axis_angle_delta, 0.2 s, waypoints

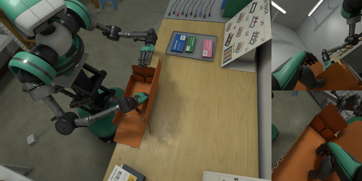R 516 -101 18, 15 0 -99, 9 100 1, 65, tips 15 7 124, 21 86 125, 4 87 125, -12 87 121, -28 89 109. L 494 67 169, 10 -81 -58, 0 58 -81, 64, tips 15 -8 124, 21 -87 125, 4 -86 125, -12 -87 122, -28 -89 109. Base. Camera 744 -468 889, -29 44 -85, 94 31 -15

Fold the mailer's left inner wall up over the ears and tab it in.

right position: 0.0 -0.2 -1.3; rotation: -0.58 0.80 0.15 0.7; gripper: 6.9; thumb: -0.2 -0.2 0.0; index: 0.1 0.4 0.0; middle: 0.0 0.0 0.0; little: 0.0 0.0 0.0
left position: 0.6 -3.4 -0.2; rotation: 0.28 -0.34 -0.90 1.0; gripper: 6.2; thumb: -0.1 -0.2 0.0; index: 0.1 0.0 -0.1; middle: 0.0 -0.1 0.0; ring: 0.0 0.0 0.0; little: 0.0 0.0 0.0
base: 0.0 0.0 0.0
